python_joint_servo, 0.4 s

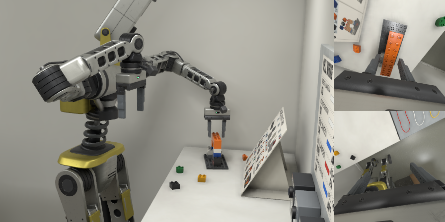R joints 113 68 -78 134 -59 107 -109, 270 -240 370, 0 0 -100, 0 -100 0, 110. L joints 33 94 -54 109 -94 70 131, 323 464 130, 0 1 -100, -91 -40 0, 50. Torso joints 476. Base. Camera 958 -1530 687, -39 89 -21, 91 41 1
right.servo_j([1.972, 1.194, -1.356, 2.338, -1.038, 1.872, -1.899])
right.gripper.move(0.110)
left.servo_j([0.583, 1.634, -0.935, 1.895, -1.642, 1.222, 2.281])
left.gripper.move(0.050)
torso.move(0.476)
base.move(0.000, 0.000, 0.000)

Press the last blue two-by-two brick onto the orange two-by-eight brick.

right.servo_j([1.971, 1.193, -1.357, 2.337, -1.039, 1.872, -1.899])
left.servo_j([0.652, 1.565, -0.829, 1.772, -1.675, 1.428, 2.074])
